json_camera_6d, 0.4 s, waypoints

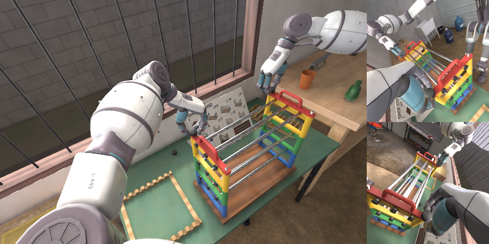R 389 -151 843, 21 69 69, -87 45 -19, 23, tips 15 36 152, 33 81 154, 9 77 154. L 34 28 712, 5 74 67, -96 21 -17, 21, tips 26 -35 153, 33 -81 155, 8 -72 152. Base. Camera 918, -13 -73 -67
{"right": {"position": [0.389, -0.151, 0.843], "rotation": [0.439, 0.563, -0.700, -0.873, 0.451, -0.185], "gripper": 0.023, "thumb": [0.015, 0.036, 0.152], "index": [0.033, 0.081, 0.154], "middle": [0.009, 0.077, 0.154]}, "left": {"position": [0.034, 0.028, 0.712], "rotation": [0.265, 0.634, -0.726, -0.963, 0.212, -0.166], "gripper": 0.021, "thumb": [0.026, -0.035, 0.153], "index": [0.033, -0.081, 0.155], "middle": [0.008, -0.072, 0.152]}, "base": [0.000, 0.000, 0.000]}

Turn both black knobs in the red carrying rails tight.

{"right": {"position": [0.390, -0.151, 0.843], "rotation": [0.483, 0.542, -0.688, -0.851, 0.476, -0.222], "gripper": 0.029, "thumb": [0.018, 0.032, 0.153], "index": [0.033, 0.084, 0.154], "middle": [0.009, 0.081, 0.154]}, "left": {"position": [0.034, 0.030, 0.711], "rotation": [-0.172, 0.683, -0.710, -0.984, -0.088, 0.154], "gripper": 0.025, "thumb": [0.023, -0.033, 0.153], "index": [0.033, -0.082, 0.155], "middle": [0.008, -0.075, 0.152]}, "base": [0.000, 0.001, -0.001]}
